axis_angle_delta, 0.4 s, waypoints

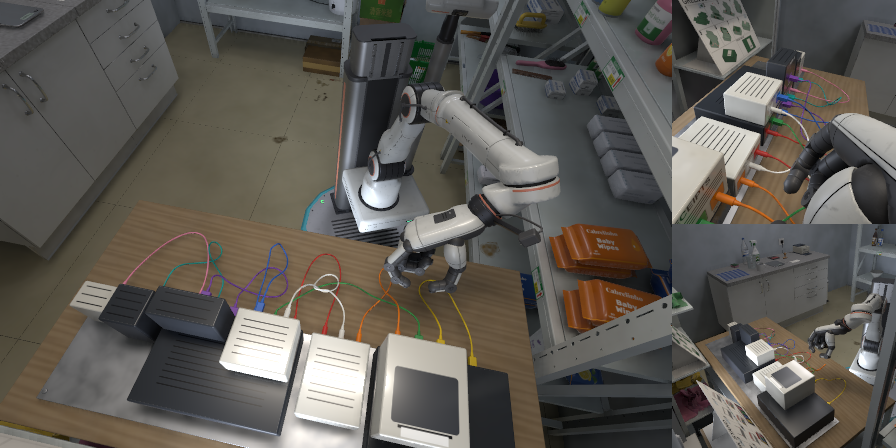R 632 -169 179, 41 -15 -90, -42 -91 -4, 18, tips 24 39 155, 24 94 157, 9 62 105, -14 57 94, -30 56 85. Base. Camera 854 -434 810, -54 18 -82, 24 97 5

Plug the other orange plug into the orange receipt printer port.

position: -0.6 0.7 0.4; rotation: -0.94 0.26 0.22 1.8; gripper: 1.8; thumb: 0.0 0.0 0.0; index: 0.0 0.0 0.0; middle: 0.0 0.0 0.0; ring: 0.0 0.0 -0.1; little: 0.1 -0.1 -0.1
base: 0.0 0.0 0.0
